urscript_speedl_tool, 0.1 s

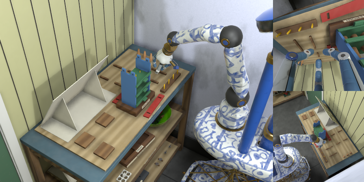R 124 1121 1446, -27 93 25, -95 -20 -25, 29, tips 0 -23 147, 19 11 146, -20 12 146. Base. Camera 1290, 0 67 75, 100 0 0

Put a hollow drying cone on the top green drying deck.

speedl(in_tool([-0.010, -0.002, 0.006, 0.00, 0.00, 0.00]), a=5)
rq_move(201)
set_thumb([0.000, 0.000, 0.000])
set_index([0.000, 0.000, 0.000])
set_middle([0.000, 0.000, 0.000])
set_base([0.000, 0.000, 0.00])
